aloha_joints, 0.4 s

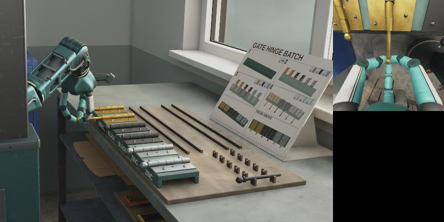R joints 51 12 107 22 -70 161, 410 -314 54, 22 -3 -98, -85 48 -21, 9, tips 0 -12 151, 11 7 151, -11 6 152. Torso joints 725. Base. Camera -1002 5 476, 89 -38 -26, -38 -93 5
[0.895, 0.201, 1.861, 0.379, -1.230, 2.814, 0.06, 0.000, -0.012, 0.151, 0.011, 0.007, 0.151, -0.011, 0.006, 0.152, 0.725, 0.000, 0.000, 0.000]

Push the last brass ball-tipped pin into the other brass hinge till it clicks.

[0.867, 0.366, 1.675, 0.238, -1.329, 2.802, 0.20, 0.000, 0.016, 0.131, -0.023, -0.014, 0.118, 0.023, -0.014, 0.123, 0.725, 0.000, 0.000, 0.001]
